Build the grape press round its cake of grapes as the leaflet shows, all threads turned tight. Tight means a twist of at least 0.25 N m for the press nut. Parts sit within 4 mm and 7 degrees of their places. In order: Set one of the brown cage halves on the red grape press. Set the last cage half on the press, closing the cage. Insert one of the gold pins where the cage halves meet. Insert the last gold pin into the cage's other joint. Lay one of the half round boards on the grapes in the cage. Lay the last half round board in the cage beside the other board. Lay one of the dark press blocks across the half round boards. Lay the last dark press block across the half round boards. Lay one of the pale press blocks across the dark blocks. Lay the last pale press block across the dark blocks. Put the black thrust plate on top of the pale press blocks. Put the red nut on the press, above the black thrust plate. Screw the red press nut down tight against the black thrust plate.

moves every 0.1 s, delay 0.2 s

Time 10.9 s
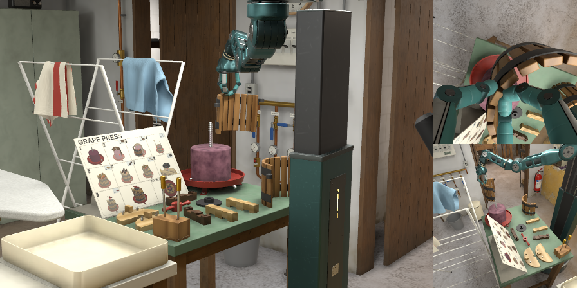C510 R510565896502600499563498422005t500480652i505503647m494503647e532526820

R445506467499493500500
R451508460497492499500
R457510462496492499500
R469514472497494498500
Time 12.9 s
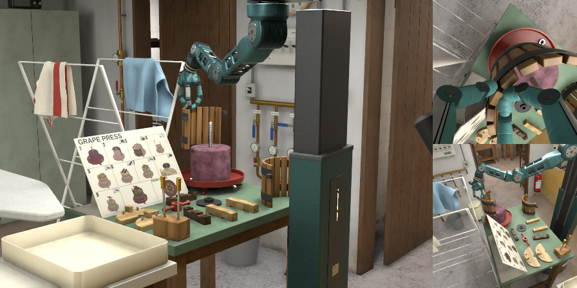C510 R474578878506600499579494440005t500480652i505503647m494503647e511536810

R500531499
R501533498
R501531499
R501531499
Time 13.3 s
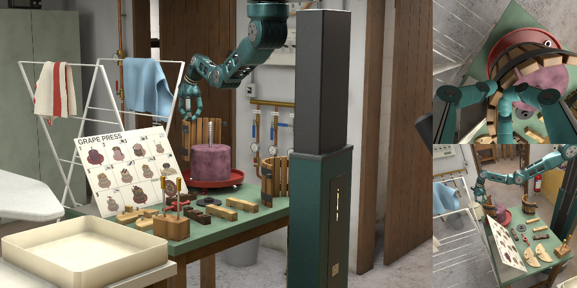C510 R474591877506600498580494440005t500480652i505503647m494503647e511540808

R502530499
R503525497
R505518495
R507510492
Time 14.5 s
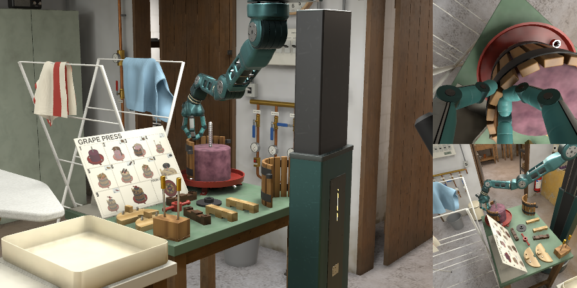C510 R478609874506600499580494440005t500480652i505503647m494503647e515549803

hold
R500501499t500520490i485491489m514492489
Rt500507497i495497497m505497497
Rt500499500i501500500m499500500
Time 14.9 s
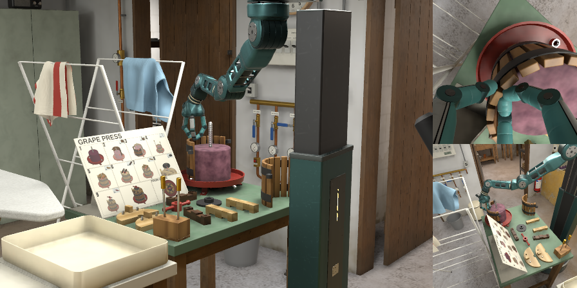C510 R479609874506600499580494440005t500480652i505503647m494503647e515550803

R500501500t500499500
Rt500499500i502501500m499501500
Rt500499500i502501500m498501500
Rt500496499i507504501m493504501
Rt500495500i513507504m488507504
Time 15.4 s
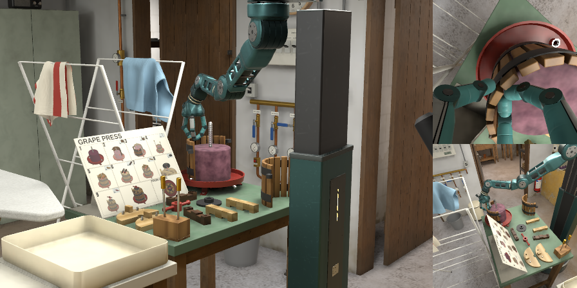C510 R479609874506600498580494440011t500477652i507504647m492505647e515550803

Ri516509505m488507504
Rt500500501i515509505
Rt500502500i512507503m496502502
Rt500502500i508504502
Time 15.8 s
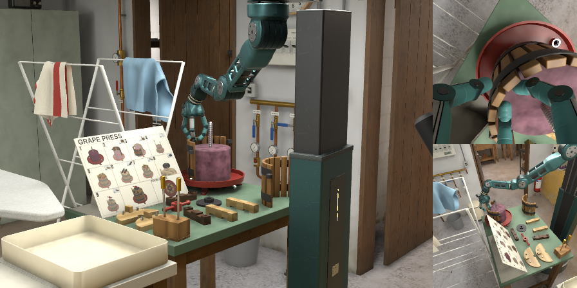C510 R479609873506600498579494440033t500472652i520512651m481511651e515550803

hold
Ri501500501
Ri499499500
R500499500i497498500
R500495500i496498500e500496499
R500487500i496497499e500488499
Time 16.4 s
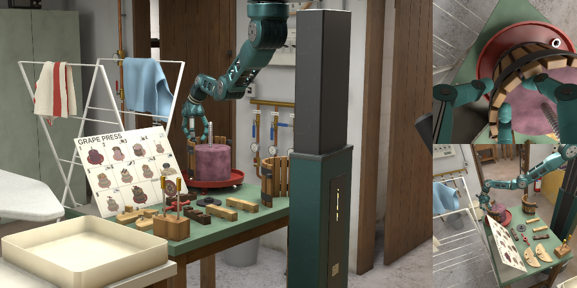C510 R479609874506600498579494440040t500474652i529517654m478513652e515549803

R500479500i496498499e500481499
R500473500i496498499e500478500
R500475499e500479500
R500478500e500479499
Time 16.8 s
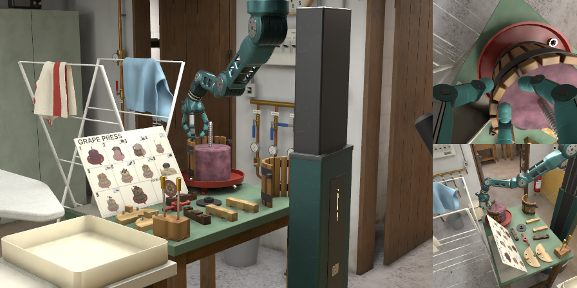C510 R479604874506600498579494440036t500474652i525514653m478513652e515545803

R500481500e500480499
R500484500e500480499
Re500486499
hold
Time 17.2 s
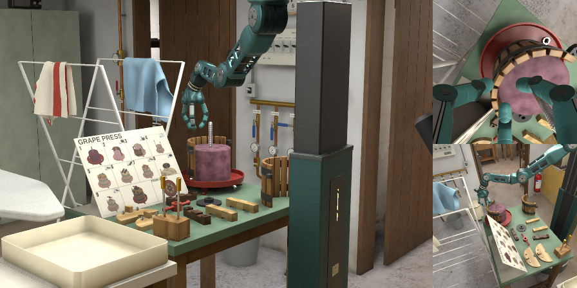C510 R479594874506600499579494440035t500474652i522513653m478513652e515537803

hold
hold
hold
R501498501503497501500t500499500i501501500m499501500
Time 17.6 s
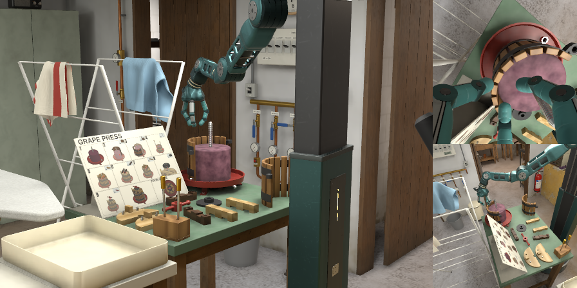C510 R479592873506600498580494440035t500474652i522513653m478513652e515533803

R504495502507495503500
R508492504514490505500
R512488506519485507500
R516486508523480506500
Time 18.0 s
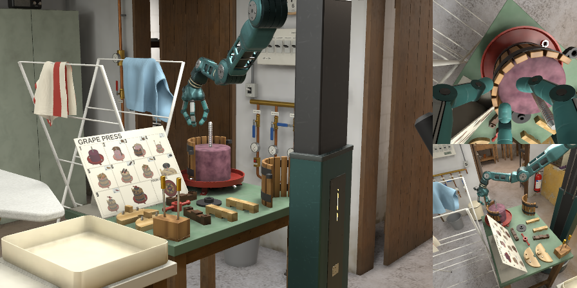C510 R479592874504600503582498442036t500473652i523513653m477513652e516536801

R517485509525478505500
R519486509525476501500
R521487508523475497500
R523491505521474492500
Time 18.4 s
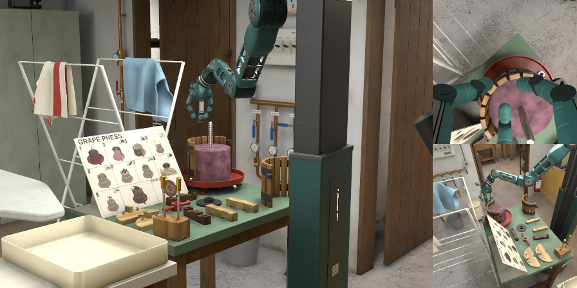C510 R484586878492594532593519468037t500473652i523513653m477513652e525549792

R525496500519473489500
R526500496517473485500
R527502494515473483500
R528502493512474480500
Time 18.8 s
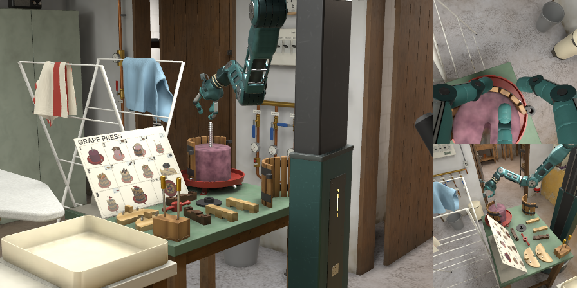C510 R493582880483582555599515509037t500473652i523513653m477513652e533554788

R528504492510474478500
R527504491508474477500
R525507489507475477500
R522511488506476476500
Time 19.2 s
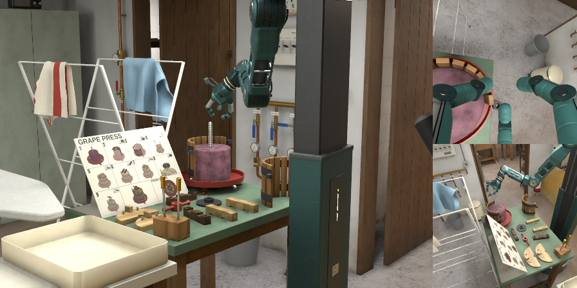C510 R505583878482575563588484544037t500473652i523513653m477513652e537555786

R519516486506476475500
R516518485507476475500
R515520483507476475500
R515520482507476475500
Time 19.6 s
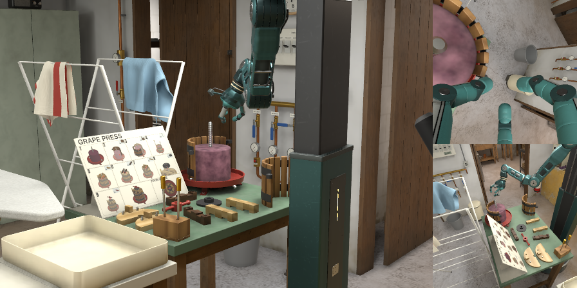C510 R514587873485575564557454568037t500473652i523513653m477513652e538556785

R516519480507476475500
R517517478506476475500
R517514476505476475500
R517511475503476475500
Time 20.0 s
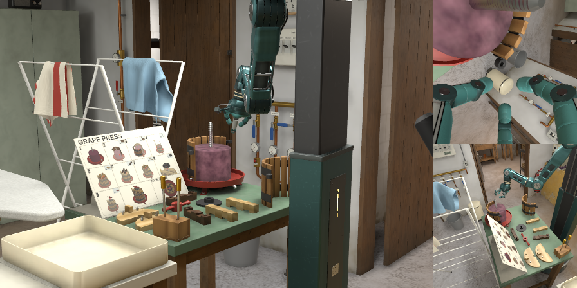C510 R521595866488573567513434574037t500473652i523513653m477513652e538560777

R517508473501476475500
R517505470500476475500
R517502468498476475500
R517500467496476476500
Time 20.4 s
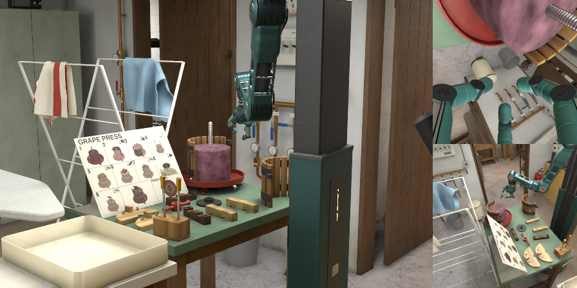C510 R528600855490573567464434567037t500473652i523513653m477513652e538565766

R516499467494476477500
R516499467493475478500
R516499467491474480500
R517499468489473483500
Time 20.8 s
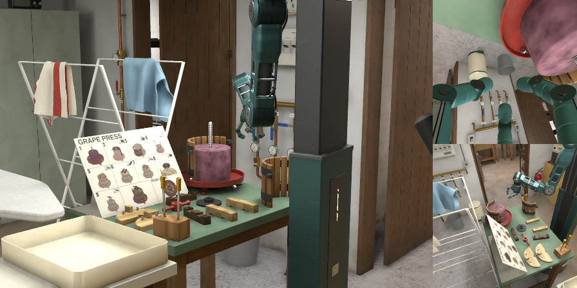C510 R535600842494579561425456550037t500473652i523513653m477513652e539568755

R517500470486472486500
R517502473483472490500
R516503476480472493500
R516504480477473498500
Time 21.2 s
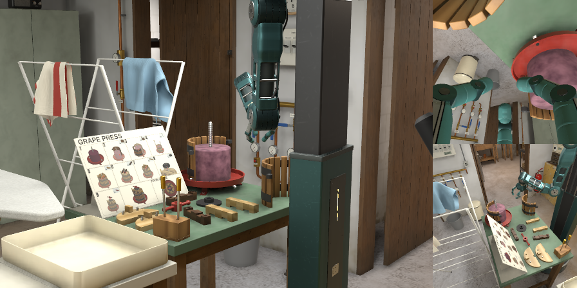C510 R542600828494589546404483521037t500473652i523513653m477513652e541570745

R515505483475475501500
R515507486473477505500
R513509488472480508500
R510513492477486508500
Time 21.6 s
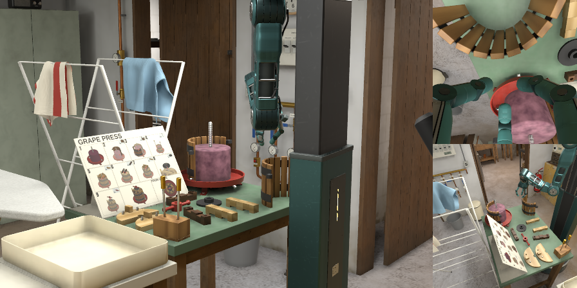C510 R548602819486598513401488488037t500473652i523513653m477513652e542569749

R506515495484491505500
R503514497491496502500
R500509499
hold
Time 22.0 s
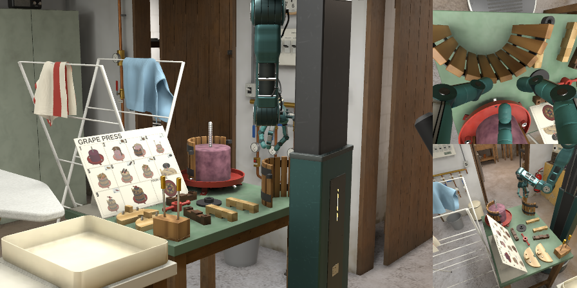C510 R552607814478595477408472474037t500473652i523513653m477513652e544567759

hold
hold
R500507500
R500514500t500503500i497498500m502499500
